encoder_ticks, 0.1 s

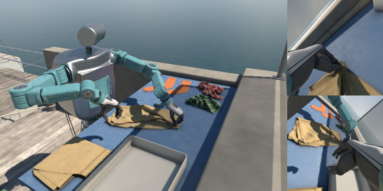R joints 113 65 -96 113 111 -58 -25, 472 -215 172, 0 0 -100, 36 93 0, 39, tips 16 20 124, 21 74 125, 4 74 125. L joints 86 14 -84 64 41 -71 72, 684 101 29, 0 0 -100, -97 -24 0, 0, tips 13 -41 125, 22 -49 125, 1 -51 125. Torso joints 231. Base. Camera 1141 -831 752, -53 71 -46, 81 59 -3
3328,2792,955,3334,3308,1389,1760,39,16,20,124,21,74,125,4,74,125,3027,2208,1090,2781,2513,1241,2863,0,13,-41,125,22,-49,125,1,-51,125,231,0,0,2048

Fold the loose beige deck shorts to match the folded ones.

3328,2793,955,3334,3308,1389,1759,39,15,20,124,21,74,125,4,74,125,3028,2208,1090,2781,2513,1240,2863,1,19,-72,110,19,-30,115,5,-42,120,230,0,0,2048
